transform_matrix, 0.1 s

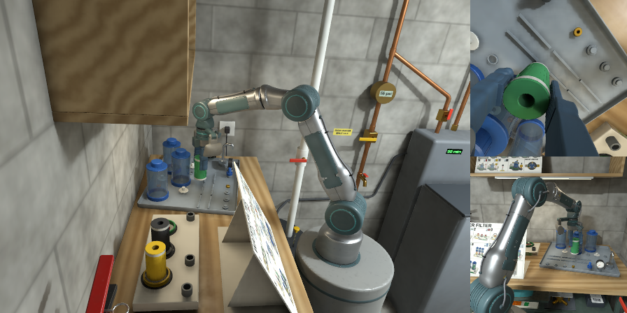R 616 -36 107, 1 -1 -100, -77 64 -1, 53. Base. Camera 51 1014 720, 34 -84 -42, -91 -40 7
matrix: -0.639 -0.769 0.009 0.616 -0.769 0.639 -0.010 -0.036 0.002 -0.013 -1.000 0.107; gripper: 0.053
base: 0.000 0.000 0.000

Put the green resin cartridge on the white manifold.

matrix: -0.638 -0.770 0.007 0.601 -0.770 0.638 -0.003 0.025 -0.002 -0.007 -1.000 0.113; gripper: 0.045
